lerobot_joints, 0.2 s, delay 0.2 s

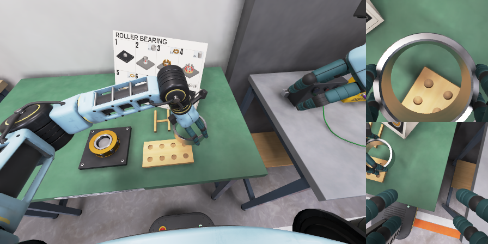R joints 83 89 -31 136 116 -104 127, 322 -284 340, 41 12 -91, 28 -96 0, 64, tips 19 -40 124, 19 40 123, -19 40 124, -19 -40 124. L joints 75 16 -78 104 -109 87 -64, 422 -59 108, 13 -22 -97, -85 -53 0, 112, tips 20 63 130, 19 -65 130, -19 -64 130, -19 63 131. Torso joints 707. Base. Camera 128 -9 538, 59 -5 -80, -9 -100 0
{"right_j1.pos": 83.3, "right_j2.pos": 89.4, "right_j3.pos": -30.7, "right_j4.pos": 136.3, "right_j5.pos": 115.5, "right_j6.pos": -104.0, "right_j7.pos": 127.0, "right_grip.pos": 57, "right_thumb_x.pos": 18.6, "right_thumb_y.pos": -40.2, "right_thumb_z.pos": 123.8, "right_index_x.pos": 18.6, "right_index_y.pos": 40.1, "right_index_z.pos": 123.5, "right_middle_x.pos": -18.6, "right_middle_y.pos": 40.1, "right_middle_z.pos": 124.0, "right_ring_x.pos": -18.6, "right_ring_y.pos": -39.8, "right_ring_z.pos": 124.2, "left_j1.pos": 74.9, "left_j2.pos": 16.5, "left_j3.pos": -77.6, "left_j4.pos": 103.8, "left_j5.pos": -109.0, "left_j6.pos": 87.4, "left_j7.pos": -63.8, "left_grip.pos": 100, "left_thumb_x.pos": 19.9, "left_thumb_y.pos": 62.7, "left_thumb_z.pos": 130.4, "left_index_x.pos": 18.6, "left_index_y.pos": -65.1, "left_index_z.pos": 130.4, "left_middle_x.pos": -18.6, "left_middle_y.pos": -64.5, "left_middle_z.pos": 130.0, "left_ring_x.pos": -18.6, "left_ring_y.pos": 62.7, "left_ring_z.pos": 130.6, "t1.pos": 707.1, "forward.pos": 0.0, "left.pos": 0.0, "turn_left.pos": 0.0}

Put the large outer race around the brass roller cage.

{"right_j1.pos": 83.3, "right_j2.pos": 89.6, "right_j3.pos": -30.7, "right_j4.pos": 136.4, "right_j5.pos": 115.5, "right_j6.pos": -104.0, "right_j7.pos": 126.9, "right_grip.pos": 57, "right_thumb_x.pos": 18.6, "right_thumb_y.pos": -40.2, "right_thumb_z.pos": 123.5, "right_index_x.pos": 18.6, "right_index_y.pos": 40.1, "right_index_z.pos": 123.4, "right_middle_x.pos": -18.6, "right_middle_y.pos": 39.3, "right_middle_z.pos": 124.8, "right_ring_x.pos": -18.6, "right_ring_y.pos": -39.8, "right_ring_z.pos": 124.1, "left_j1.pos": 72.9, "left_j2.pos": 35.3, "left_j3.pos": -74.8, "left_j4.pos": 117.7, "left_j5.pos": -107.4, "left_j6.pos": 88.5, "left_j7.pos": -59.4, "left_grip.pos": 87, "left_thumb_x.pos": 18.0, "left_thumb_y.pos": 22.2, "left_thumb_z.pos": 132.4, "left_index_x.pos": 20.6, "left_index_y.pos": -4.1, "left_index_z.pos": 128.4, "left_middle_x.pos": -17.6, "left_middle_y.pos": -3.5, "left_middle_z.pos": 127.9, "left_ring_x.pos": -16.6, "left_ring_y.pos": 7.7, "left_ring_z.pos": 129.6, "t1.pos": 707.4, "forward.pos": 0.0, "left.pos": 0.0, "turn_left.pos": 0.0}
